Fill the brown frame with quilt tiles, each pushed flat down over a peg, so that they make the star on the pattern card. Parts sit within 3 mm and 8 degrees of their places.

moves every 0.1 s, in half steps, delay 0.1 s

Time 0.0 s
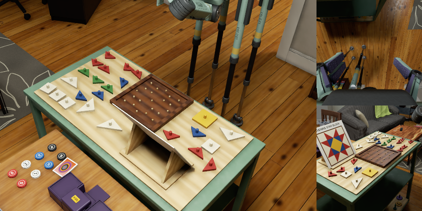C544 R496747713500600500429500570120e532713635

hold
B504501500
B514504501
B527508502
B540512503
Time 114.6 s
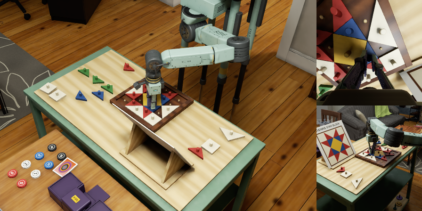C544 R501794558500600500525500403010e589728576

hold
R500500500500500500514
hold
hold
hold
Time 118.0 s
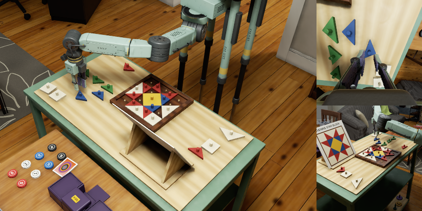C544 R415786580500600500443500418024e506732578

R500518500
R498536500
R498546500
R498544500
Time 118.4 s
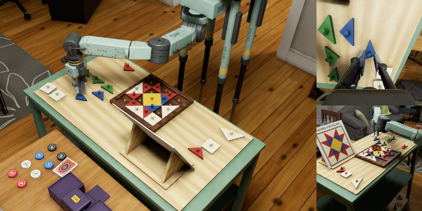C544 R415792580500600500443500418024e506735578

R500534500
R500520500
R500510500
hold
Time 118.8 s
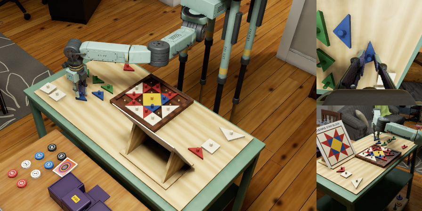C544 R415797580500600500443500418024e506737577

hold
hold
R500500500500500500483
hold
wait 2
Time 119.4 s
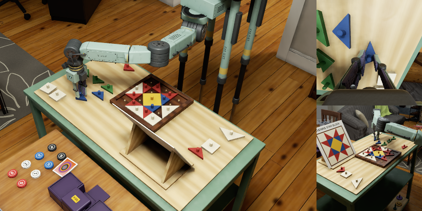C544 R415797580500600500443500418019e506737577

hold
hold
hold
hold
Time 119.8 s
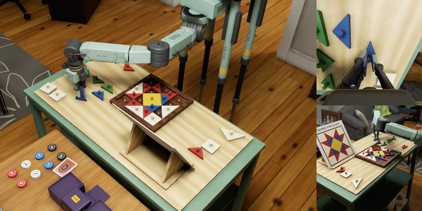C544 R415797580500600500443500418011e506737577

R500484500
R500454500
R514430498500504500500
R538420496500508500500
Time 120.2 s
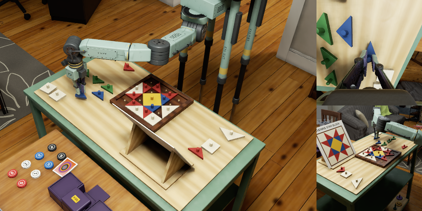C544 R416789580500600500442500419011e507733577

R566434492500514498500
R588458490502520498500
R602478490502522500500
R607492487502524500500
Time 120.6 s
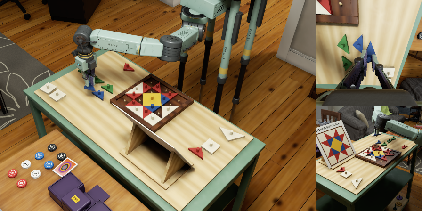C544 R433779578499600500432499427011e523727572

R609498487502524498500
R608502489502524498500
R606502489502524498500
R608502489502524498500
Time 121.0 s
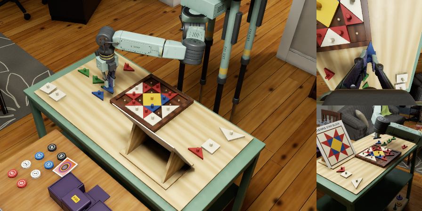C544 R456778575499600500420499440011e546727568

R609502487502524498500
R605504487500524498500
R599518488500522498500
R586536491502518498500
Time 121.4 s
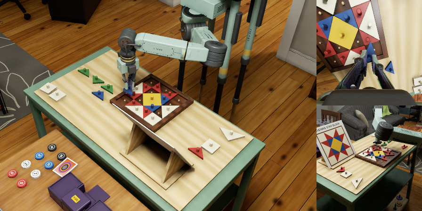C544 R478780573499600499411499455011e568730568

R558546495502512498500
R526546498
R506534499
R498516500
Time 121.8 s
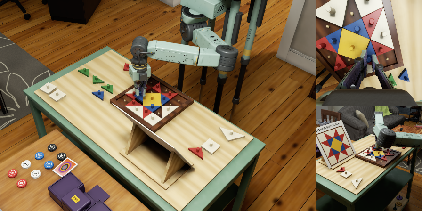C544 R486789572500600500409500459011e576735569

hold
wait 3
R500502500
R500506500500496500500
R500510500500494500500
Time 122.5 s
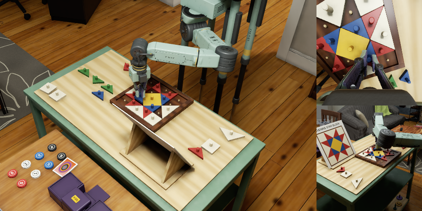C544 R486789572500600500409500459011e576736569

R500510500
R500510500
R500510500
R500512500
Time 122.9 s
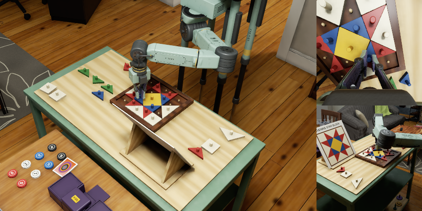C544 R486792572500600500410500457011e576737569

R500512500
R500510500
R500508500
hold
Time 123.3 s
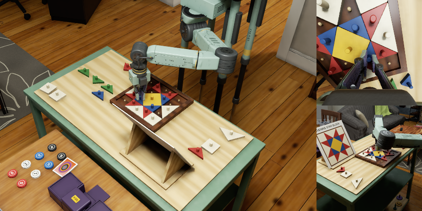C544 R486794572500600500410500457011e576738569

R500504500
hold
hold
R500500500
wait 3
R500500500500500500513
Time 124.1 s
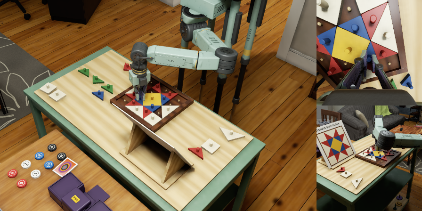C544 R486794572500600500410500457011e576738569

hold
hold
hold
R498488500
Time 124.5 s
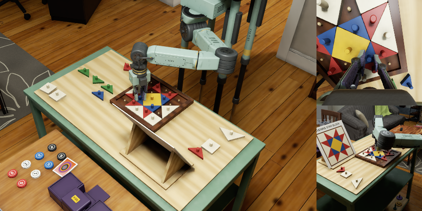C544 R486794572500600500410500457024e576738569

R496462501
R479444505
R441450513
R410468520
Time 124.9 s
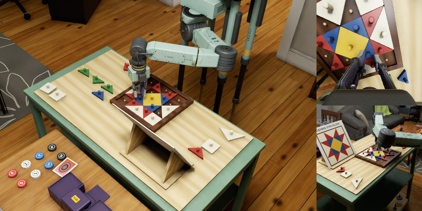C544 R482785573500600500410500457024e570733568

R395484525
R393494525
R393498525
R395502525500502502500
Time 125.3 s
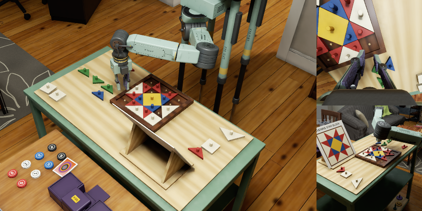C544 R460782578501600500410501457024e546730567

R397508524
R412512520
R441518513
R465520508
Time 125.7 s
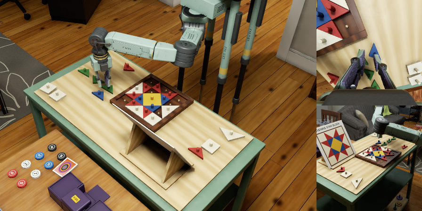C544 R440784583501600501409501458024e527731569

hold
R496504499
hold
hold
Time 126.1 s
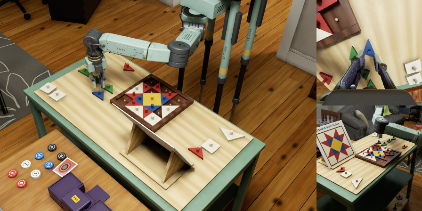C544 R437786583500600500409500458024e526732570

R500518500
R500536498
R500546498
R500542500
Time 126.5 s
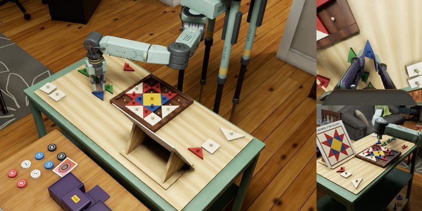C544 R437792583500600500409500458024e526735569

R500532500
R500522500
hold
hold
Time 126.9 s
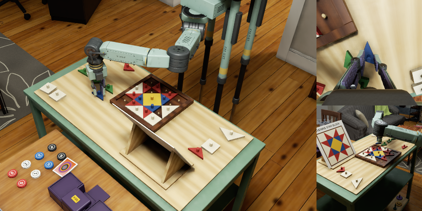C544 R437797583500600500409500458024e526737568

hold
R500500500500500500483
hold
hold
hold
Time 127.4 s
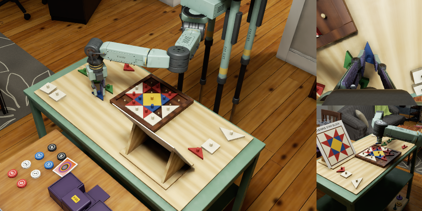C544 R437797583500600500409500458019e526737568

hold
hold
hold
hold
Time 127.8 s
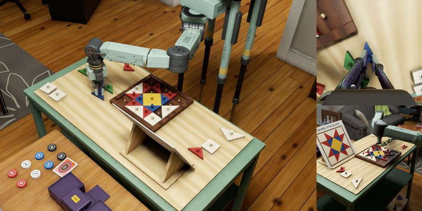C544 R437797583500600500409500458010e526737568

R500494500
R500468500
R506438499500498500500
R529422502500490500500
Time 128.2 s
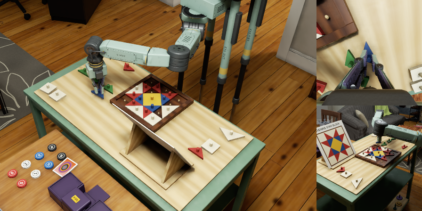C544 R437791583500600500410500457010e527734569

R555424503500482500500
R582446505500472500500
R602470506500466498500
R610490505502462498500
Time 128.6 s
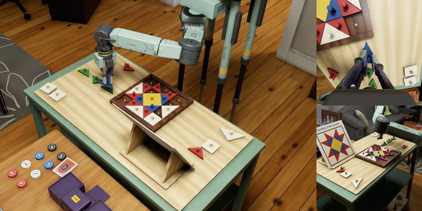C544 R453779584499600499419499441010e542726568

R612498505502462498500
R610500507502462498500
R612502507502462498500
R612504507502462498500
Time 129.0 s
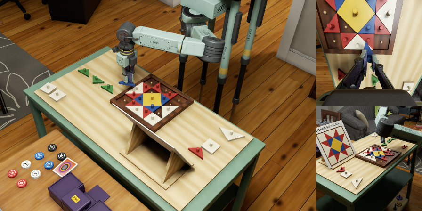C544 R477778585499600499439499421010e566724570

R608508507502462500500
R594524507502466500500
R576542504502472498500
R545548501502484498500
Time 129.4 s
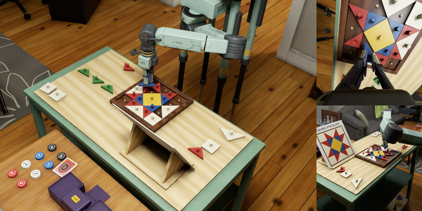C544 R498783587499600500460499408010e588725576

R516542501
R502526502
hold
hold
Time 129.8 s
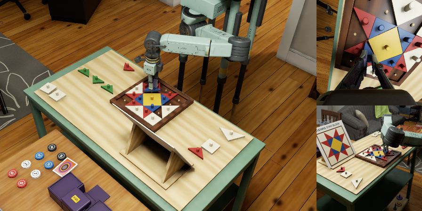C544 R500789587500600500462500407010e589728577

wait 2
R500502498500502500500
R500504498500508500500
R500506498500512500500
R500506498500512500500
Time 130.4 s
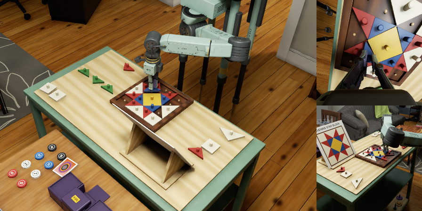C544 R500790587500600500459500409010e589729576

R500506500500508500500
R500508500
R500512500
R500512500
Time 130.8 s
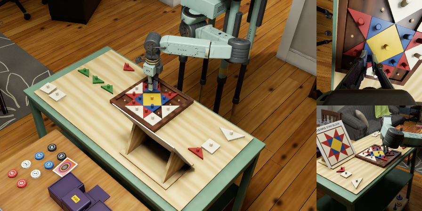C544 R500791586500600500454500411010e589730576

R500514500
R500512500
R500510500
R500508500
